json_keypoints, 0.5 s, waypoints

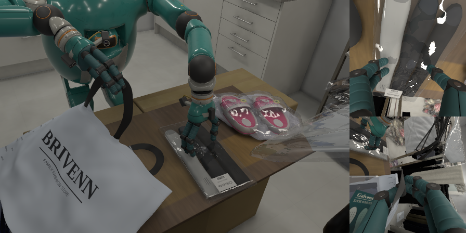R 650 -162 269, 84 34 -42, 47 -9 88, 0, tips 0 0 144, 12 1 146, -12 -1 146. L 710 68 41, 14 3 -99, -16 99 1, 81, tips 0 50 146, 12 -49 147, -12 -48 147. Camera 1187 -364 618, -66 45 -60, 53 85 6
{"right": {"points": [548.5, -202.6, 318.8, 644.9, -160.6, 260.1, 654.3, -162.5, 277.6], "thumb": [0.0, -0.3, 143.7], "index": [11.5, 0.7, 145.5], "middle": [-11.5, -1.2, 145.9]}, "left": {"points": [693.1, 64.5, 159.4, 702.1, 118.3, 41.1, 718.0, 18.5, 40.1], "thumb": [0.0, 49.8, 145.9], "index": [11.5, -48.7, 146.7], "middle": [-11.5, -48.0, 146.6]}}

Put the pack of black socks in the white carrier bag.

{"right": {"points": [548.6, -202.3, 318.7, 644.9, -160.3, 260.0, 654.3, -162.1, 277.5], "thumb": [0.0, 22.7, 127.6], "index": [11.5, -18.0, 134.5], "middle": [-11.5, -21.0, 134.1]}, "left": {"points": [694.0, 63.2, 141.6, 703.1, 117.0, 23.4, 718.9, 17.3, 22.3], "thumb": [0.0, 49.2, 145.8], "index": [11.5, -49.0, 146.6], "middle": [-11.5, -49.4, 146.4]}}
